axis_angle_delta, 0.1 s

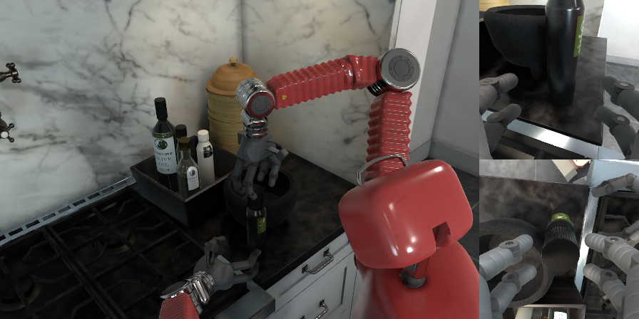R 321 -367 238, 0 0 -100, 63 78 0, 52, tips 18 -34 147, 18 34 146, -18 34 146, -18 -34 147. L 369 -291 83, -44 -87 -22, -89 45 0, 84, tips 18 50 146, 18 -50 147, -18 -50 147, -18 50 147. Camera 284 557 907, 7 -84 -54, -100 -6 -4

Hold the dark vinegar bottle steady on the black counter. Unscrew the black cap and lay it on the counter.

right position: 0.0 0.1 -0.1; rotation: -0.07 -0.15 0.99 0.2; gripper: 5.0; thumb: 0.0 0.0 0.0; index: 0.0 -0.2 0.0; middle: 0.0 -0.2 0.0; ring: 0.0 0.2 0.0
left position: -0.3 -0.5 0.1; gripper: 7.9; thumb: 0.0 -0.5 0.0; index: 0.0 0.4 0.0; middle: 0.0 0.4 0.0; ring: 0.0 -0.4 0.0
